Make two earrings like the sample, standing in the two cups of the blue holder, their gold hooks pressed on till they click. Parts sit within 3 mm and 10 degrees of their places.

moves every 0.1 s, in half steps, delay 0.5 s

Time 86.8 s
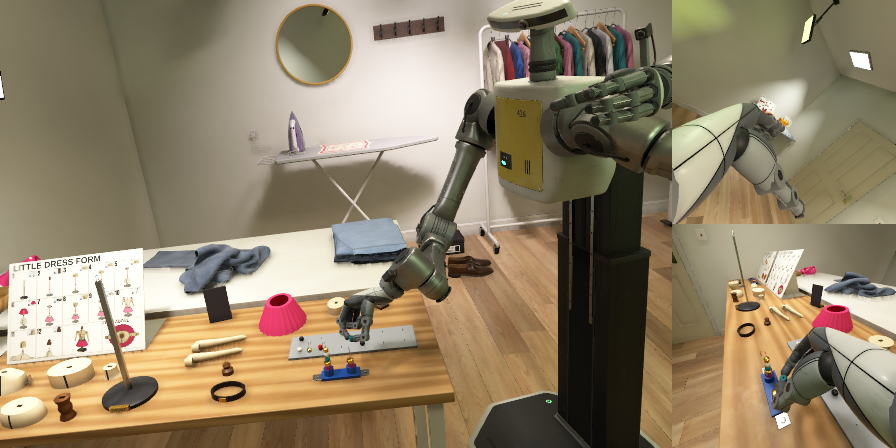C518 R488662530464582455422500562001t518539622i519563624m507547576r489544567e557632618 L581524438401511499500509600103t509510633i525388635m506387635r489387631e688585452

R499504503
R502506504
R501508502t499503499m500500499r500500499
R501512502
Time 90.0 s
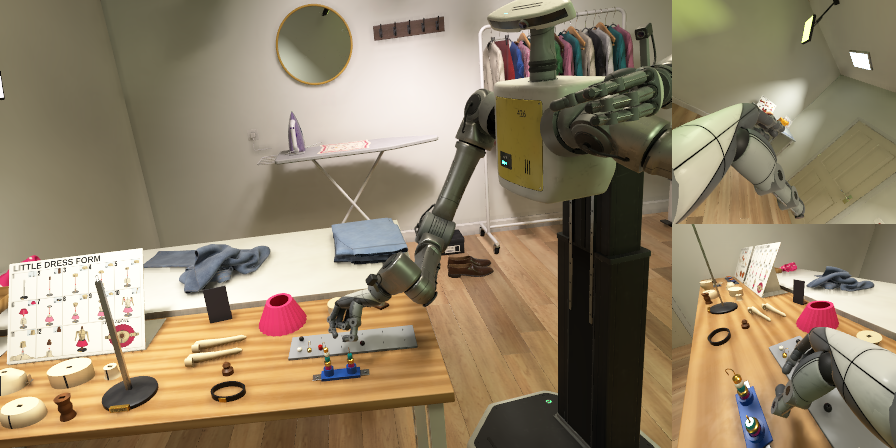C518 R476668546457582462435501576009t517533622i518568624m507547580r490543571e555631621 L581524438401511499500509600103t509510633i525388635m506387635r489387631e688585452

R475508517
R485506511501504502500
R492504508
hold
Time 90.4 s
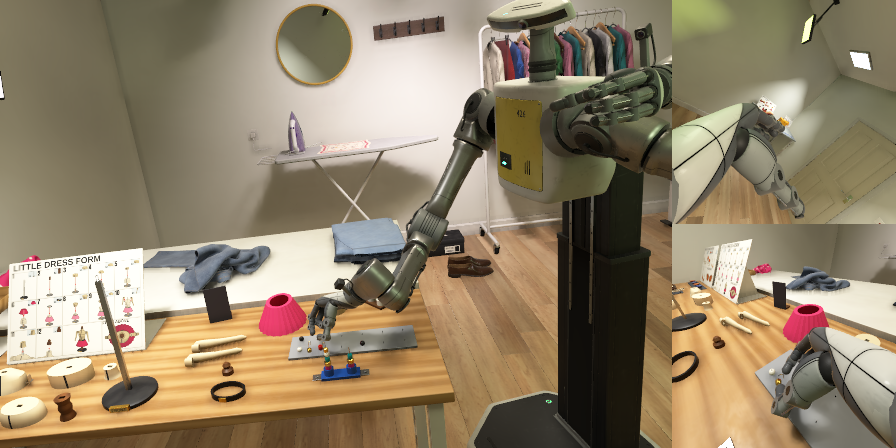C518 R461671556450582472451500587009t517533622i518568624m507547580r490543571e549627618 L581524438401511499500509600103t509510633i525388635m506387635r489387631e688585452

hold
hold
hold
hold
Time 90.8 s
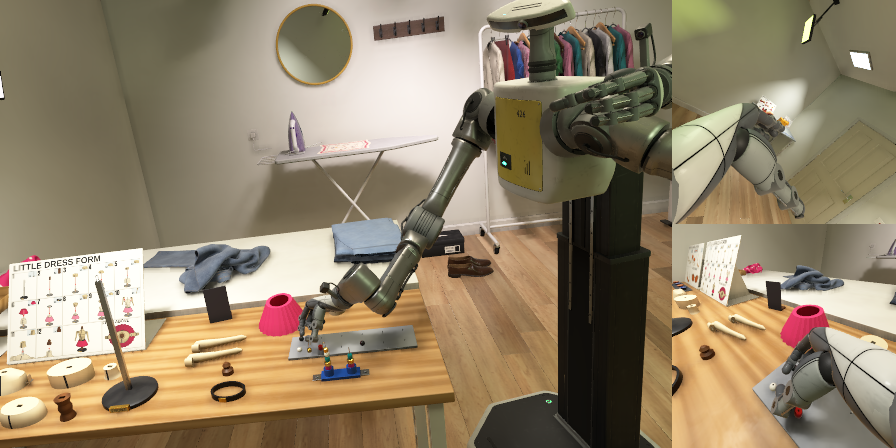C518 R455673559449582474455500589009t517533622i518568624m507547580r490543571e548626616 L581524438401511499500509600103t509510633i525388635m506387635r489387631e688585452

hold
R491516495
R480534489
R482536488
R491526493t500502500i500498500e489482479
R496512500t501505500i501495500
R500504504t501505500
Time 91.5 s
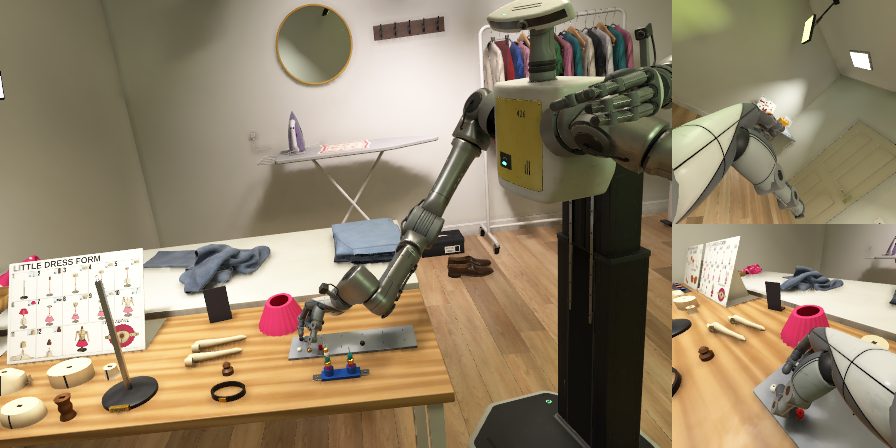C518 R454675558448582474455500589009t517533622i518568624m507547580r490543571e547625615 L581524438401511499500509600103t509510633i525388635m506387635r489387631e688585452

Rt501505500i500495500
Rt501505500i500495500
Rt500502499i500498499
Rt500502499i500497498m500500498r500500498
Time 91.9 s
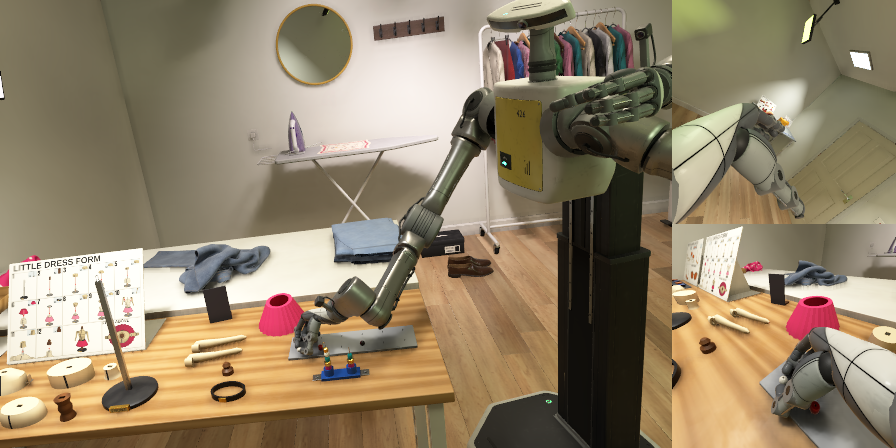C518 R451681556448582475455499589006t517535622i519566624m507547580r490543571e546622610 L581524437401511499500509600103t509510633i525388635m506387635r489387631e688585452

R501500502m500500497r500500497
Rt500502499m500500497r500500497
Rt500502499m500500497r500501498
R501492502
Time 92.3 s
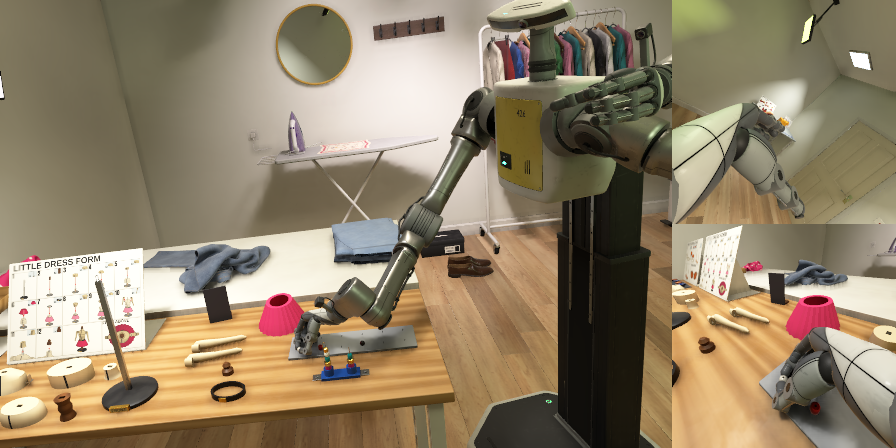C518 R451681557448582474455500589000t518539623i519564625m507547580r490543571e546622610 L581524438401511499500509600103t509510633i525388635m506387635r489387631e688585452

R503482501
R506468500500498500500
R515458494500494500500
R531450481500488500500
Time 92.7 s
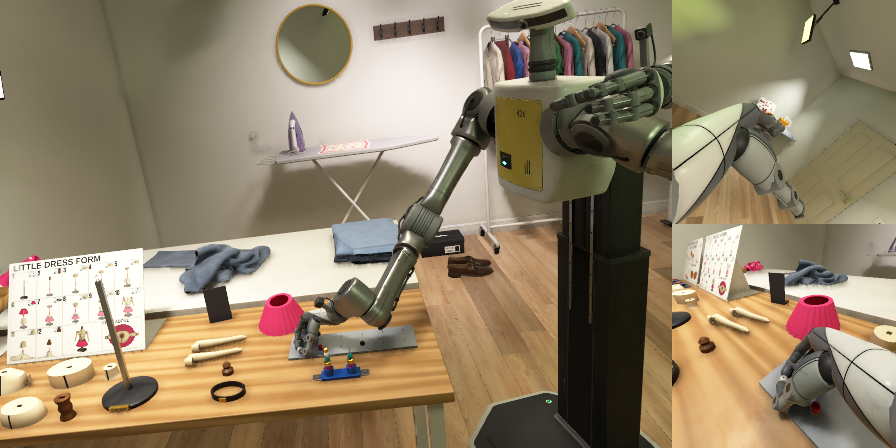C518 R451681557448582474455500589001t518538622i519563624m507547576r490544568e546622610 L581524438401511499500509600103t509510633i525388635m506387635r489387631e688585452

R547448467500482500500
R564450456500476500500e513518527
R574458450500472500500
R580466443500468500500
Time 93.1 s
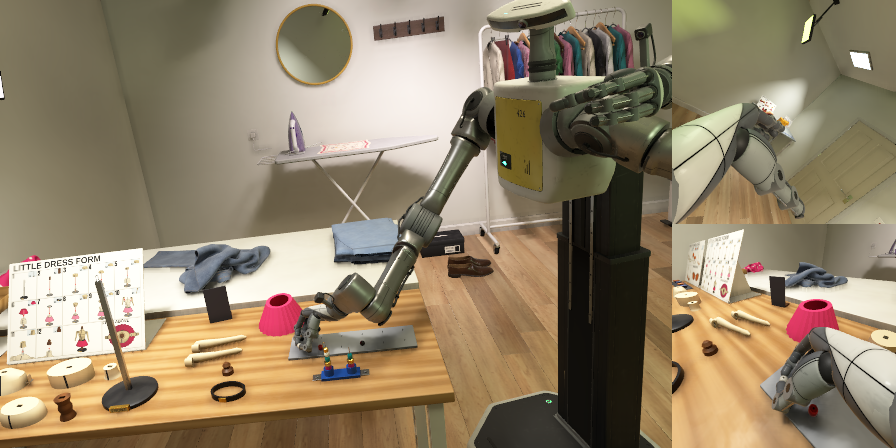C518 R453676556449582474453500588001t518538622i519563624m507547575r490544567e546623613 L581524438401511499501509600103t509510633i525388635m506387635r489387631e688585452

R580474443500468500500
R577482446498472501500
R571488451497478499500e517510499
R557492459499484498500e510504494
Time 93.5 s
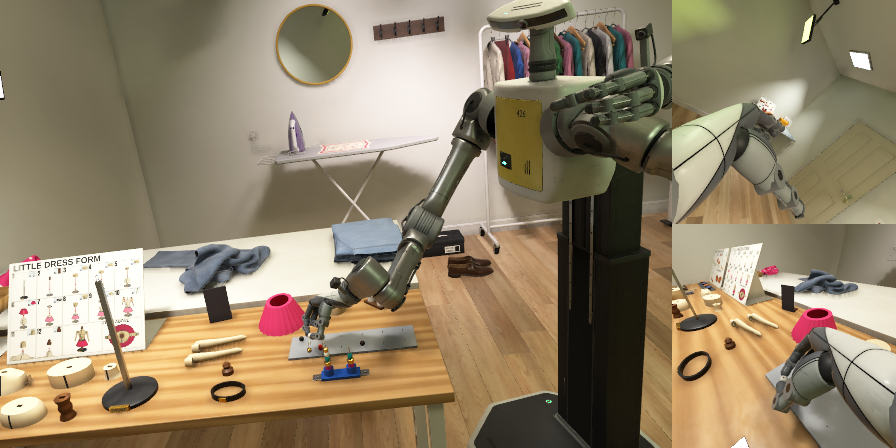C518 R465666547454582466440500580001t518538622i519563624m507547575r490544567e549627619 L581524438401511500501509600103t509510633i525388635m506387635r489387631e688585452

R544496471500488500500
R529500481
R519500488499496498500
R510500494
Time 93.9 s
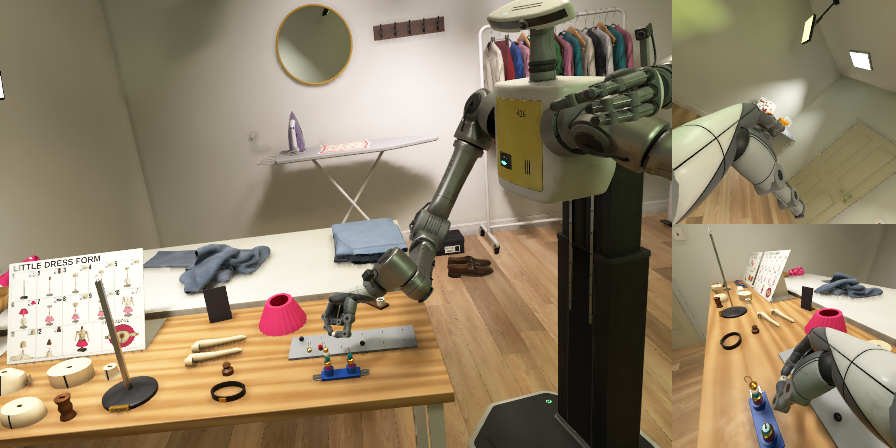C518 R481662535461582457426500567001t518538622i519563624m507547575r490544567e553630620 L581524438401511499501509600103t509510633i525388635m506387635r489387631e688585452

hold
hold
hold
hold
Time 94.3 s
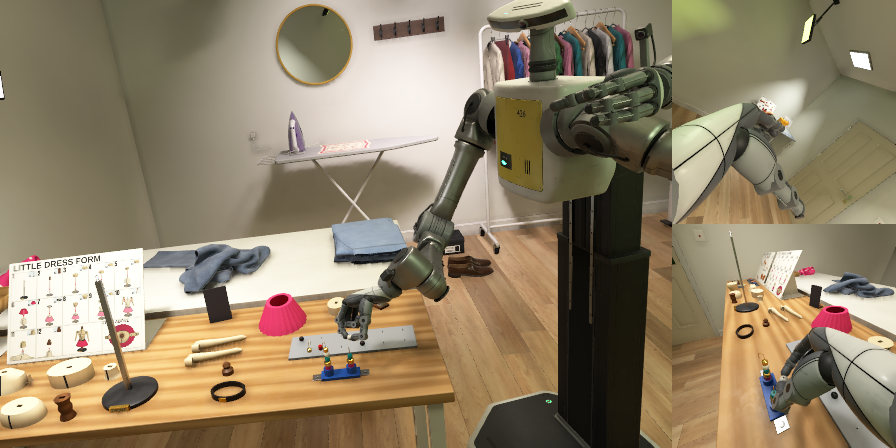C518 R487662530464582455422500563001t518538622i519563624m507547575r490544567e555631618 L581524438401511499500509600103t509510633i525388635m506387635r489387631e688585452

hold
Rt499502500r500500499
Rt499502500
Rt499502499
Rt499503499
R501500502t499503499
R493500494502500499500t499502499
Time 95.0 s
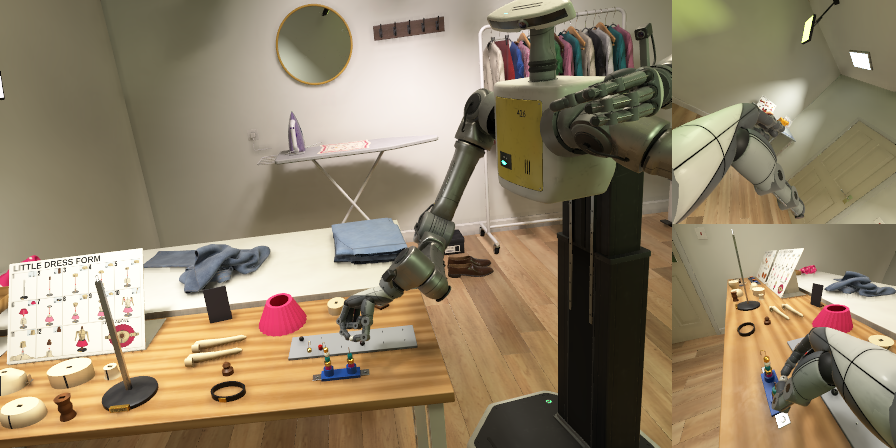C518 R488662530465582455422500562001t518538622i519563624m507547575r490544567e556631618 L581524438401511499501509600103t509510633i525388635m506387635r489387631e688585452

R488500486t499502499
R488502486503500497500t499502499
R492504492t499503499
R497504497t499503499
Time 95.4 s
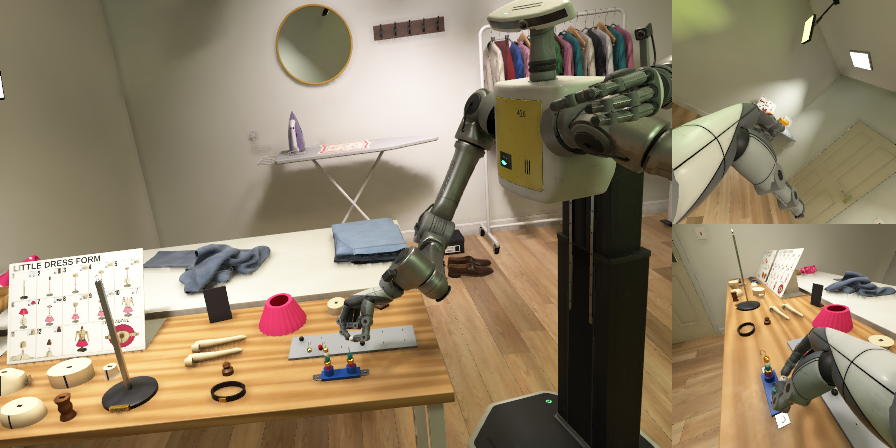C518 R488662530465582455422500562001t518538622i519563624m507547575r490544566e556631618 L581524438401511499500509600103t509510633i525388635m506387635r489387631e688585452

R501504502t499502500
R502506504t499502500
R502508504t499502499
R501512502t499503499
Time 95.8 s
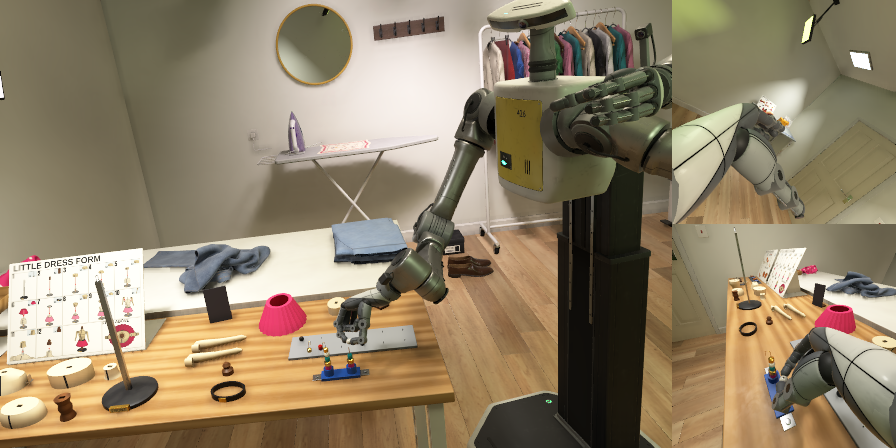C518 R486663527466583457422501562001t518538622i519563624m507547575r490544566e554629614 L581524437401511499500509600103t509510633i525388635m506387635r489387631e688585452

R502514499t499504499
R501514502t499503499
R501512502t499502499
R501508502t500501500i500499500
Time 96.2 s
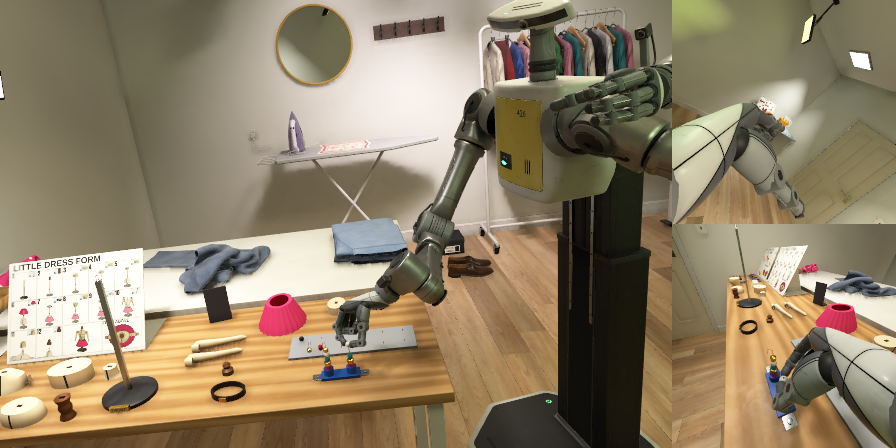C518 R485664527466584457422501562001t518538623i519563624m507547575r490544566e555630614 L581524438401511499500509600103t509510633i525388635m506387635r489387631e688585452

R501504502t500499500i500501500
hold
Rt500499500i500501500
Rt500498500i500501500
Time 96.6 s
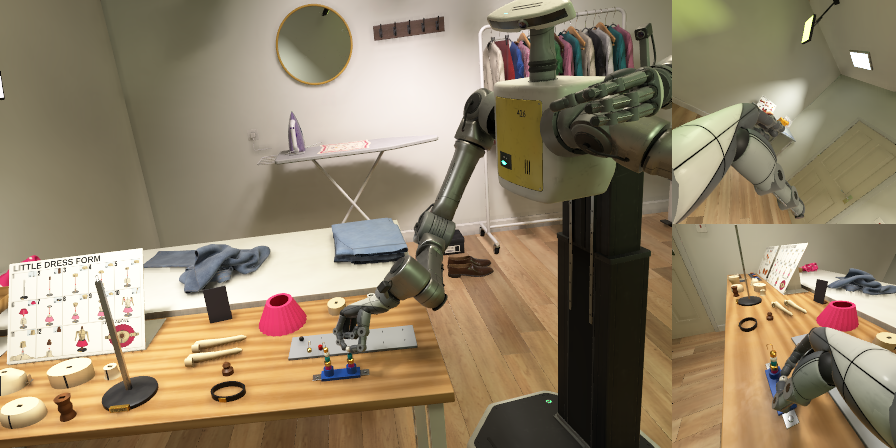C518 R485668527466584457422500562001t518538622i519563624m507547575r490544566e555630614 L581524437401511499500509600103t509510633i525388635m506387635r489387631e688585452

Rt499497500i499503500
Ri499503500m500500501r500500501
Rm500500502r500499503
R503498503m500500502r500499504
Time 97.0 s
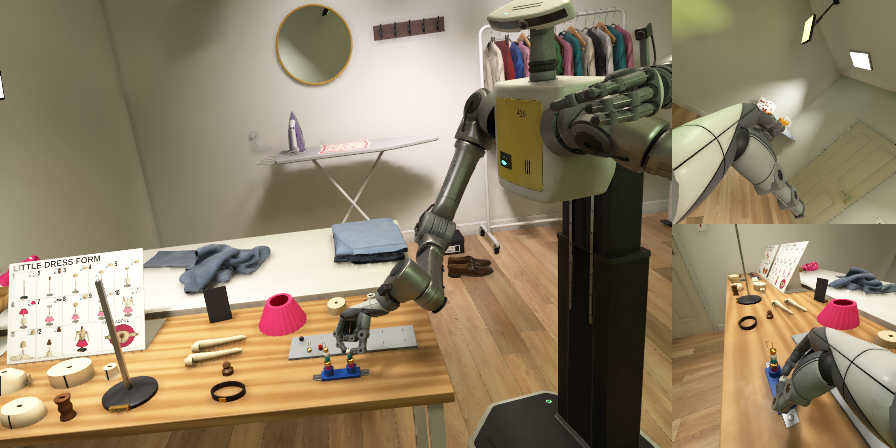C518 R485669527466583457422501562003t517537622i519564624m507547575r490544566e555630614 L581524438401511499500509600103t509510633i525388635m506387635r489387631e688585452

R504496505m500500502e494496502
R506490508m500500502e494498507
R509482516500502500500m500500502r500500501
R512480528500504500500t500501500i500499500m500500502
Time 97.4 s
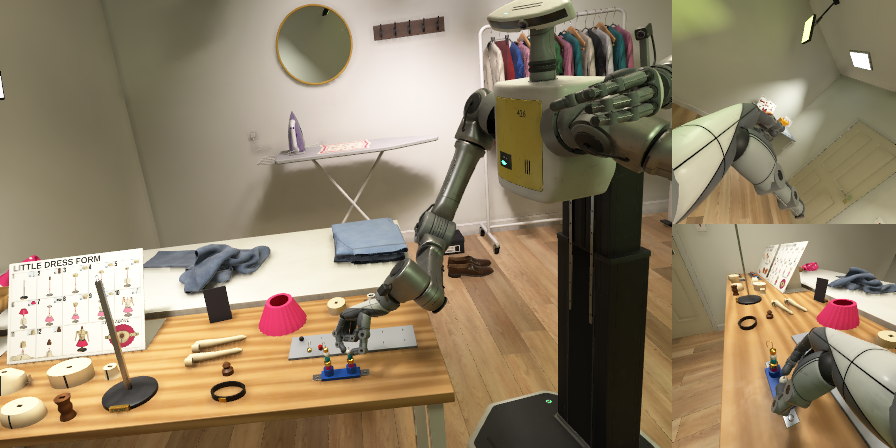C518 R485669527466583457422501562007t517534622i518567624m507547576r490544567e555630614 L581524438401511499500509600103t509510633i525388635m506387635r489387631e688585452

R503482549500508500500t500503499i500496498m500501500r500500499
R488488566500512500500t500502500i500498500m500500501r500500501
R466498570501518502500t500503499i500497499m499500500r500500499e492502532
R449506569501522502500t500500501i500500501m500500501r500500501
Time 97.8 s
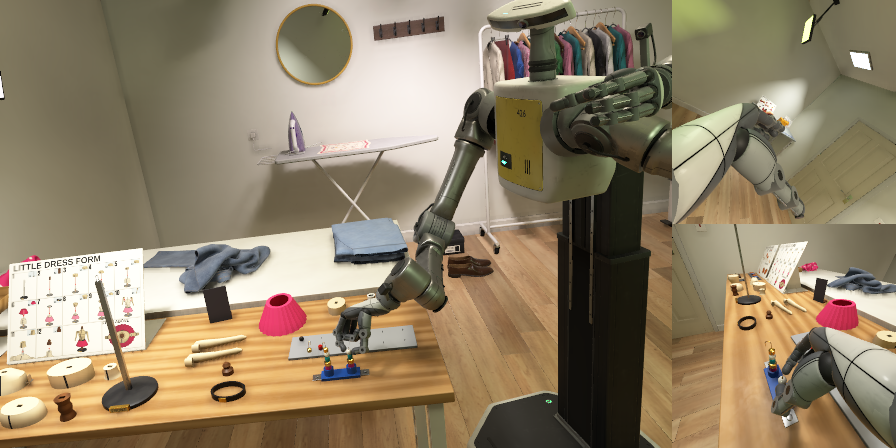C518 R486668528466584457422501562008t517534622i518568624m507547578r490543570e555630616 L581524438401511499500509600103t509510633i525388635m506387635r489387631e688585452

R436512566501524502500t500499500
R435518557501524502500t500499500
R439518551501522502500
R445516545501518502500i500499499e478484494
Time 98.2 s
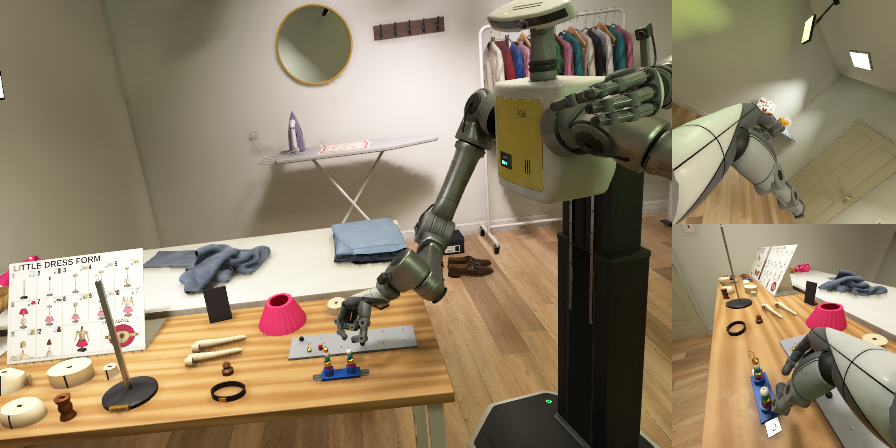C518 R485665538463583459426501567004t517536622i518566624m507547579r490543571e556632623 L581524438401511500501509600103t509510633i525388635m506387635r489387631e688585452

R456516534501514502500e479486496
R467514525501508502500e484490494
R478510516500504500500e491494495
R489506509500502500500
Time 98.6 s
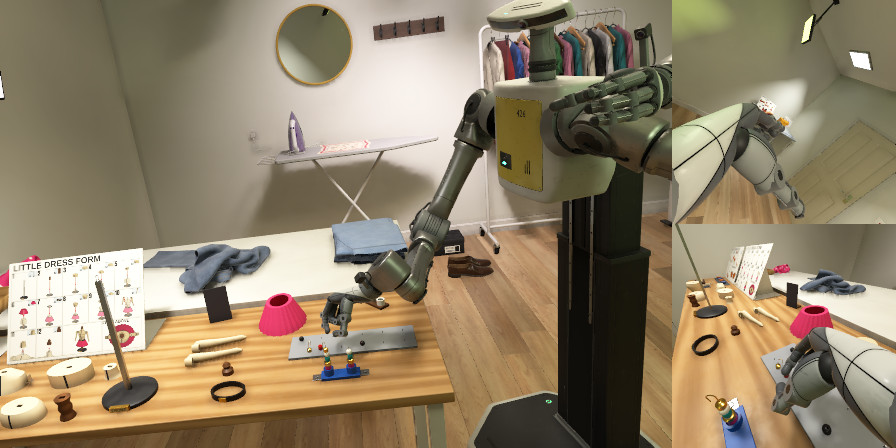C518 R471668551456583466438499579005t517536622i518566624m507547580r490543571e552630623 L581524438401511499500509600103t509510633i525388635m506387635r489387631e688585452

R496502506
R500500504
hold
hold
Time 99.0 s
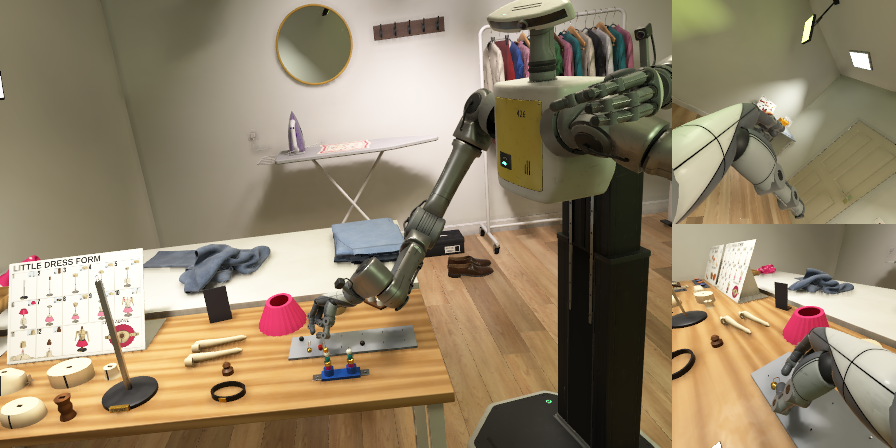C518 R462672557453583470445499584004t517536622i519565624m507547580r490543571e549628623 L581524438401511499500509600103t509510633i525388635m506387635r489387631e688585452

hold
R503498501
hold
hold
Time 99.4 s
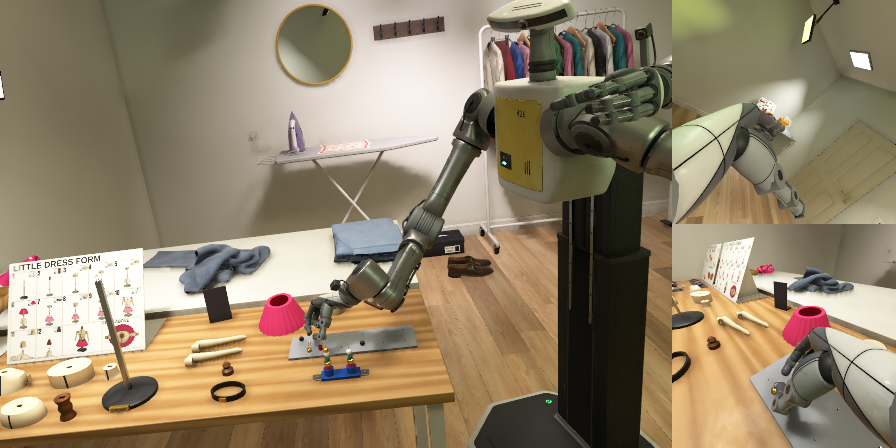C518 R461672558453583471446499584004t517536622i519565624m507547580r490543571e549628623 L581524438401511499500509600103t509510633i525388635m506387635r489387631e688585452

R500502500
R492518492
R483532485
R484532487
R491524493t500501500i500499500
R497514499t501504500i501495500
R500506500
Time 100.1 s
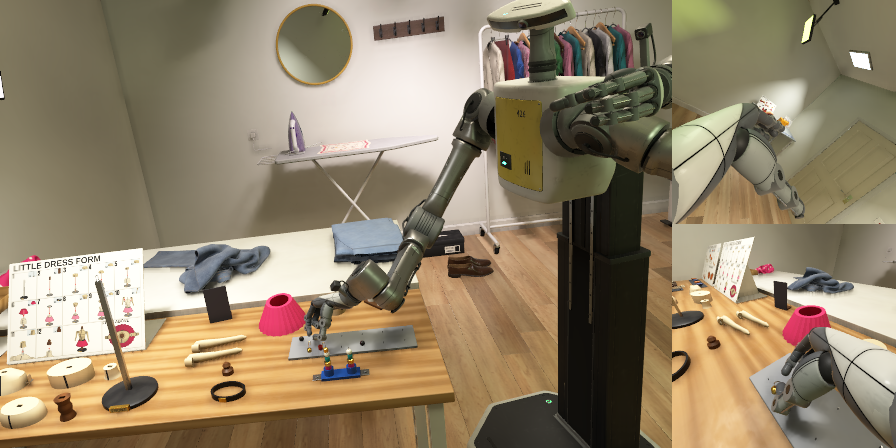C518 R460674557453583471446499584004t517536622i519565624m507547580r490543571e549628621 L581524438401511499500509600103t509510633i525388635m506387635r489387631e688585452

Rt501505500i501495500
Rt501504500i500501500
Rt500502499i500498498r500500499
Rt500502499i500496498m500500497r500500497
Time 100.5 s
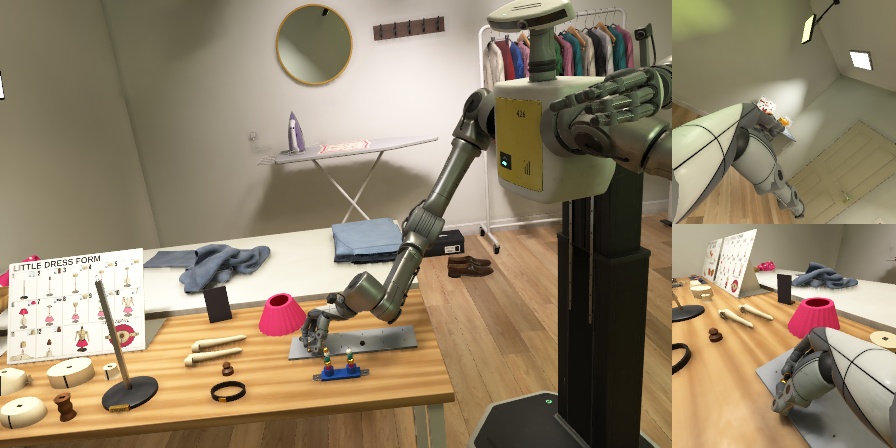C518 R458680555453583471446499584002t517537622i519564624m507547580r490543571e548626617 L581524437401511499500509600103t509510633i525388635m506387635r489387631e688585452

Rt500502499i500495498
Ri500496499m500500496r500500497
Rm500500497r500500497
Rt500503499m500500497r500501498
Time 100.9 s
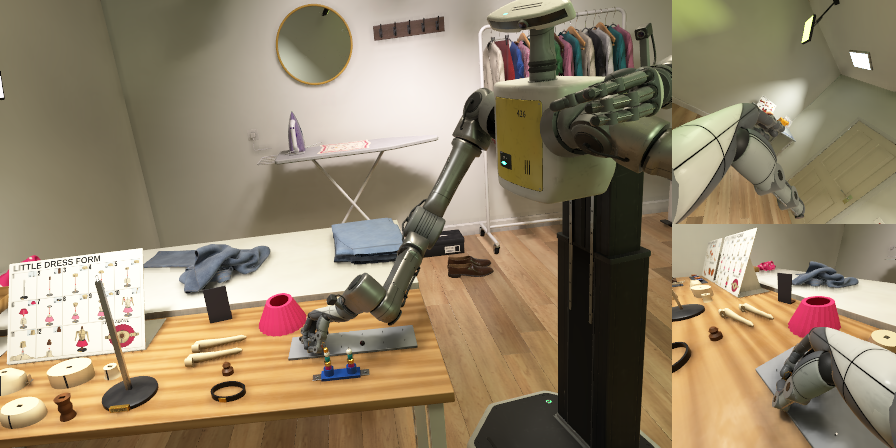C518 R458680555453583471446499584000t518541622i519562624m507547580r490543571e548626617 L581524438401511499500509600103t509510633i525388635m506387635r489387631e688585452

Rt500503499r500501498
R501492502
R503484501
R504472500498496501500
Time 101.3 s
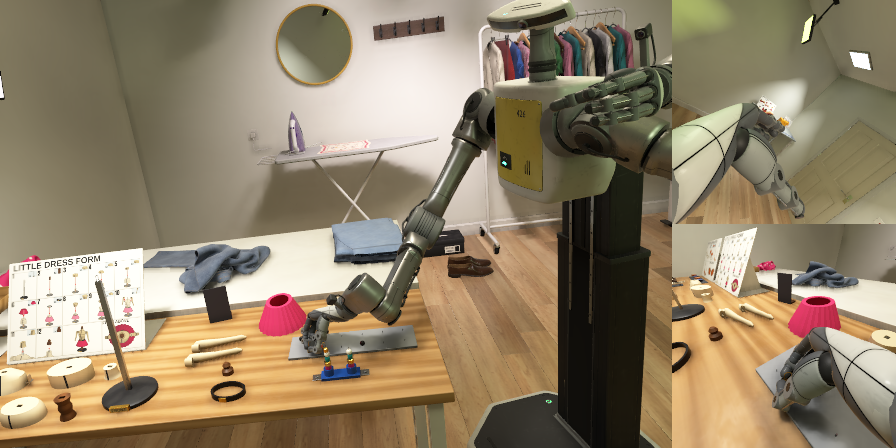C518 R458680555453583471446499584000t518540622i519561624m507547575r490543567e548626617 L581524438401511499501509600103t509510633i525388635m506387635r489387631e688585452

R510462498498490501500
R520454490500484500500e495502530
R531452481501476502500
R542458470500470500500
R547466467500466500500t500503499
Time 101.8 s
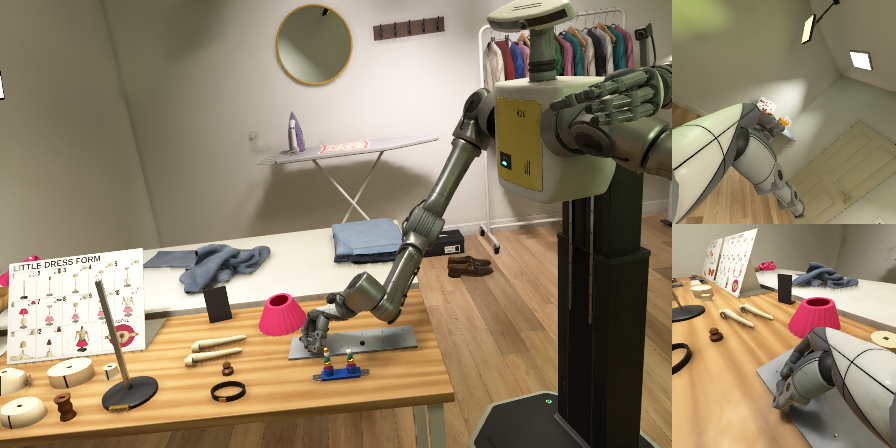C518 R458678555453583470445499584000t518540622i519561624m507547574r490544565e548627618 L581524437401511499500509600103t509510633i525388635m506387635r489387631e688585452

R548470465500464500500t500504498i501496498m500500499r500500499
R548476465500464500500t500505498i501495498m500501498r500501499e500502530
R547480463498464501500t500505498m500501498r499501498e496500526
R549484462500466500500t500505499m500500498e496500521
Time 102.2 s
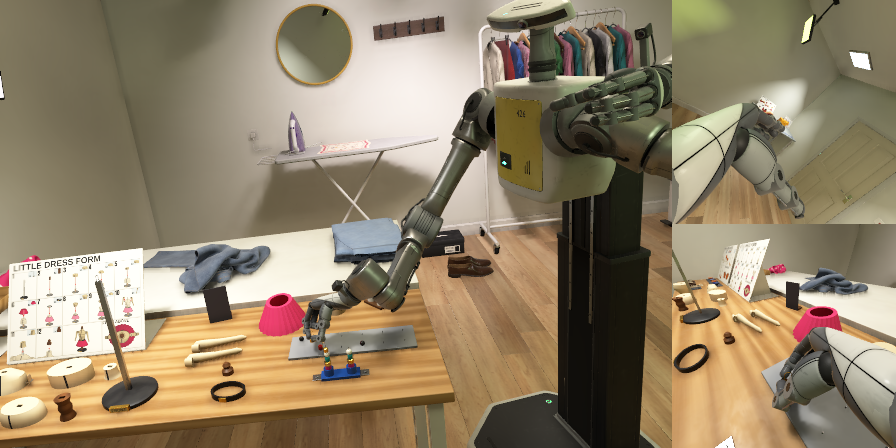C518 R463669551457583464435499576000t518540622i519561624m507547574r490544565e548628625 L581524438401511500501509600103t509510633i525388635m506387635r489387631e688585452

R548486460499468498500t500505499m500500498r500500498e497500514
R545488462499472498500t500505498e499498507
R540492466498478501500e499500503
R532494474498484501500t500504498
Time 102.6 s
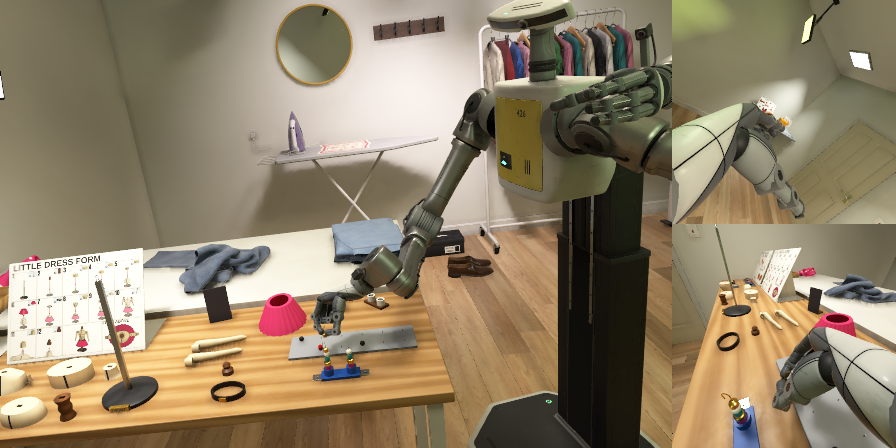C518 R473664543467583455418498557000t518540622i519561624m507548572r489545564e549629631 L581524438401511499501509600103t509510633i525388635m506387635r489387631e688585452

R522496480499490498500t500503499i501497498m500500501r500500501
R512496486499494498500t499503499m500500502r500500502
R506498493t499503499m500500503
Rt500503499i500497499r500500502
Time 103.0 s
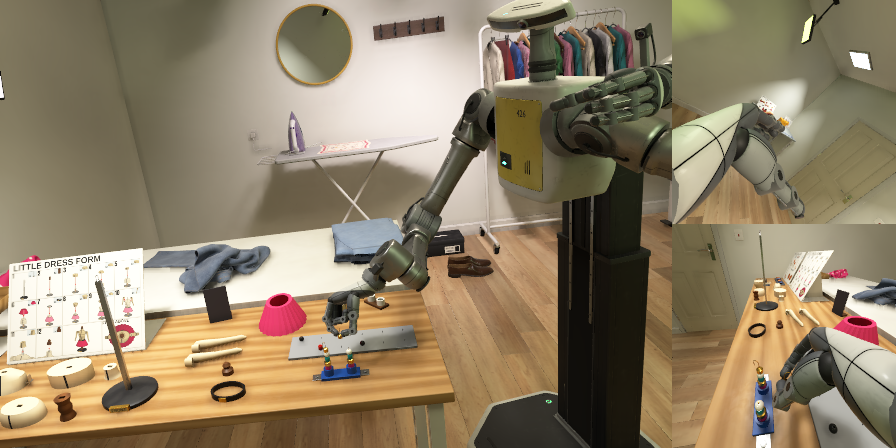C518 R483661535478583449408498538000t518540622i519561624m507548570r489545562e549629633 L581524438401511499501509600103t509510633i525388635m506387635r489387631e688585452

R501498502
R501498502
hold
hold
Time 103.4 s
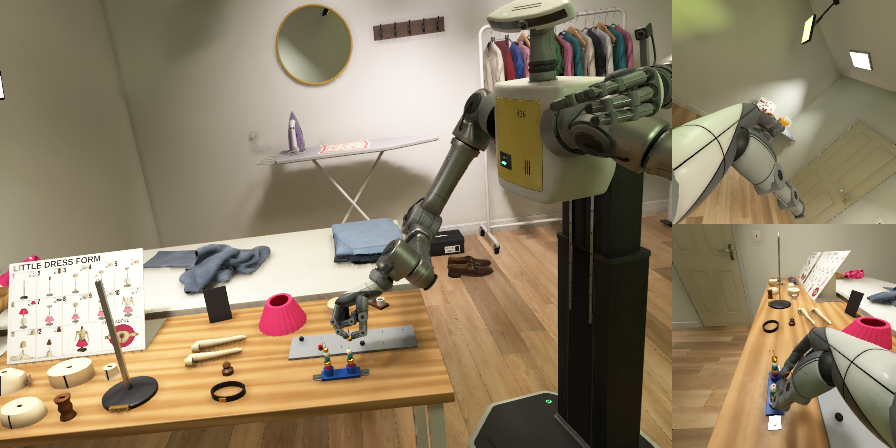C518 R487661530481583447405499532000t518540622i520561624m507548571r489545563e549629632 L581524438401511499500509600103t509510633i525388635m506387635r489387631e688585452

hold
R496500491503500501500
R492502482504500500500
R494502481
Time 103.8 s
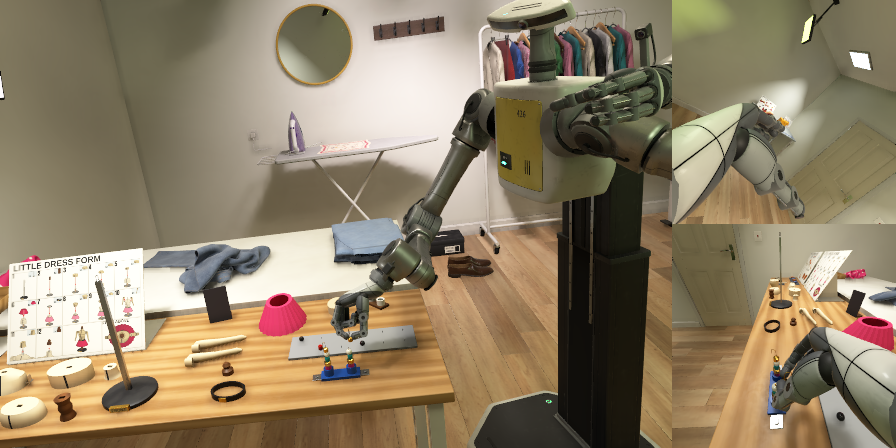C518 R487661530481583447405499532000t518540622i519561624m507548573r489545565e549629632 L581524438401511499500509600103t509510633i525388635m506387635r489387631e688585452

R498502490502500499500
R499502498502500499500
R499504503
R501506502
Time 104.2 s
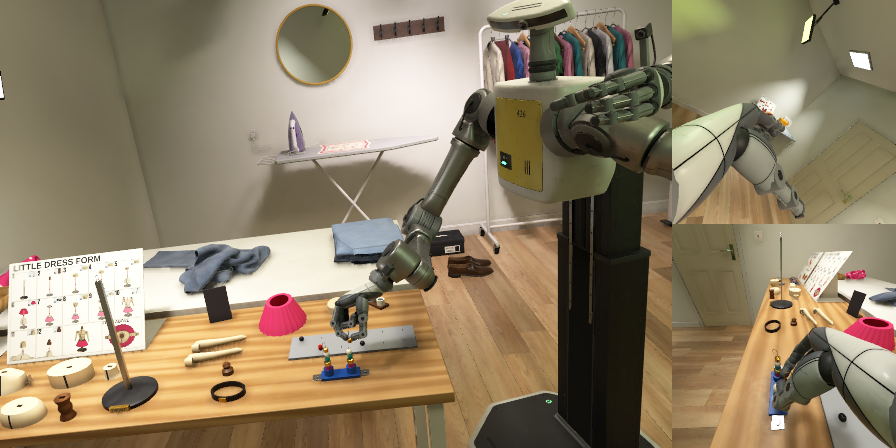C518 R486661528481584449405498532000t518540622i519561624m507548573r489545565e548628629 L581524438401511499500509600103t509510633i525388635m506387635r489387631e688585452

R503506501
hold
R501500502
hold
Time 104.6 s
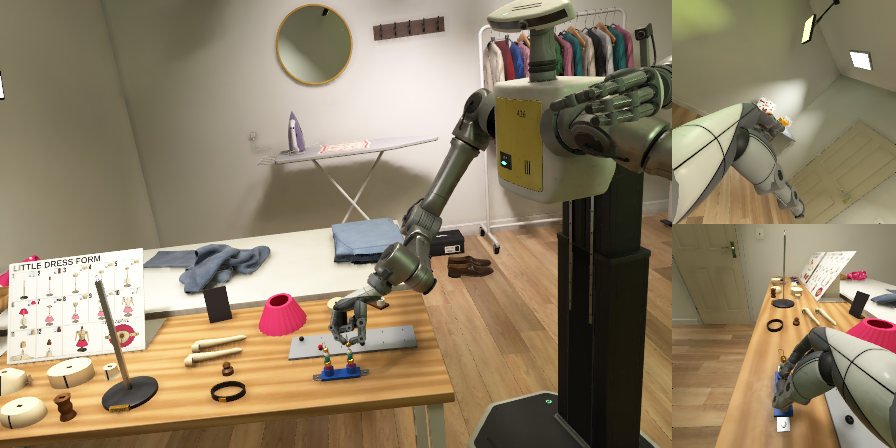C518 R485663526482585450405498532000t518540622i519561624m507548573r489545565e548628627 L581524438401511499500509600103t509510633i525388635m506387635r489387631e688585452

hold
hold
R501502502
R501506502t499503499
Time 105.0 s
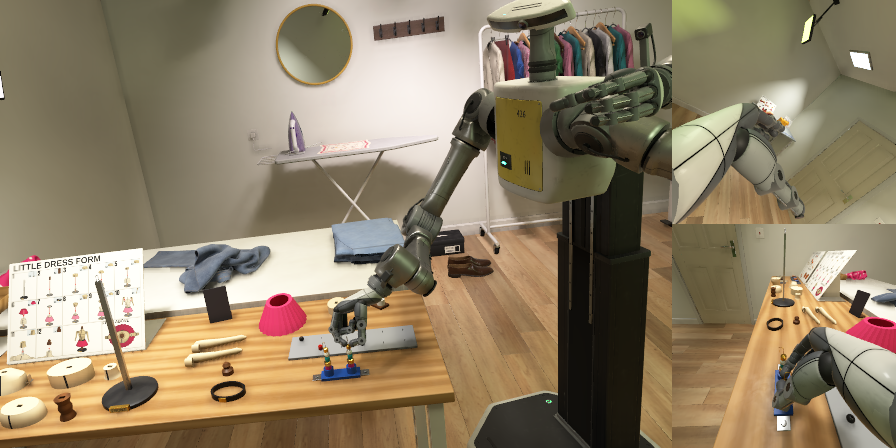C518 R485664526482585450405498532000t518540622i519561624m507548573r489545565e548628627 L581524437401511499500509600103t509510633i525388635m506387635r489387631e688585452

R503510501
R503512503t499503499
R502516504t499503499i500496498
R502518504t499504499r500500499
Rt500505499i501496499m500500499
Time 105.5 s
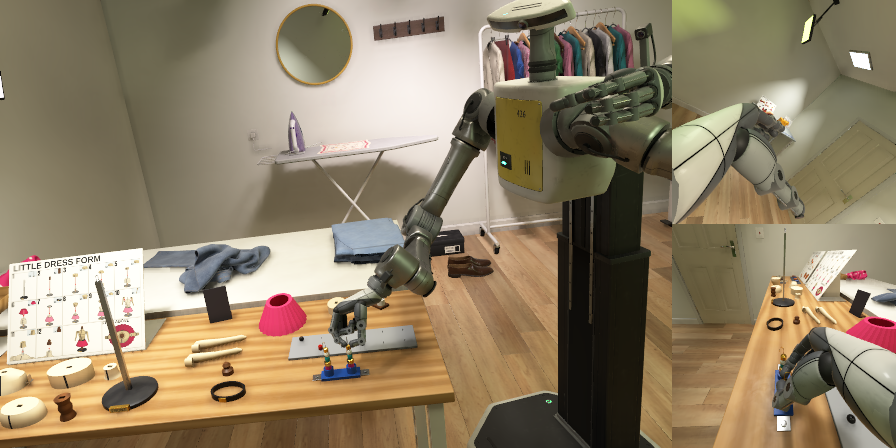C518 R485664526482584450405498532000t518540622i519561624m507548573r489545565e548628627 L581524438401511499500509600103t509510633i525388635m506387635r489387631e688585452

Rt500507498m500500498r500500498
R501504502t500507498i501496499m500500497r500501497
R502496504t500507498m500500497e494494500
R501492502t500507498m500501497r500501498
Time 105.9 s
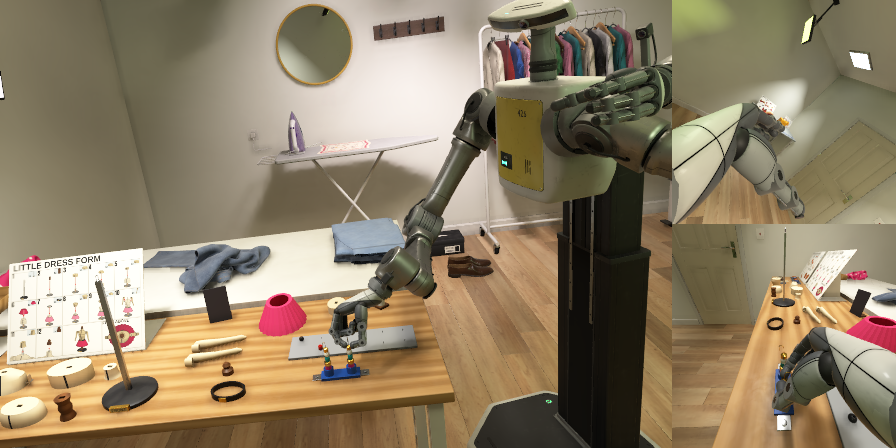C518 R485665526481584449405498532000t518538622i519560622m507548573r489545565e549629627 L581524438401511499500509600103t509510633i525388635m506387635r489387631e688585452

R501490502t500507498
R503490501t500505498
Rt500503499i500497499m500499501r500499501
Rt500503499m500499503r500499502
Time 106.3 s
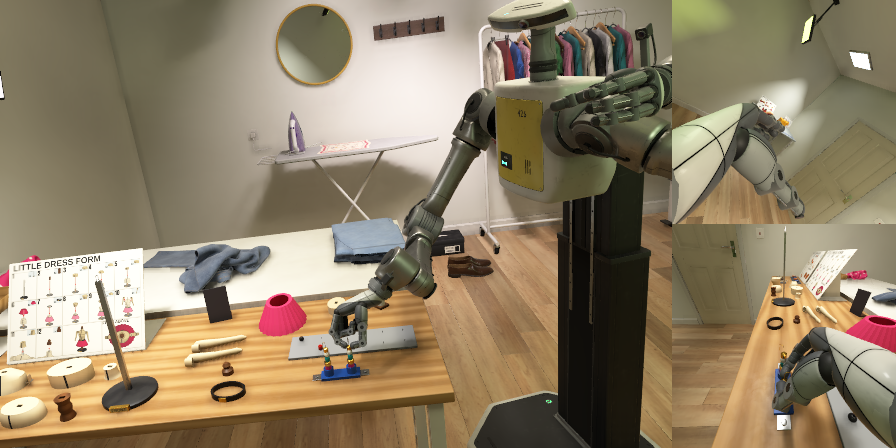C518 R485665526482584450405498532000t518539622i520560623m507548570r489546562e548628627 L581524437401511499500509600103t509510633i525388635m506387635r489387631e688585452

Rt500503499m500499504r500499503
Rt499503499
hold
hold
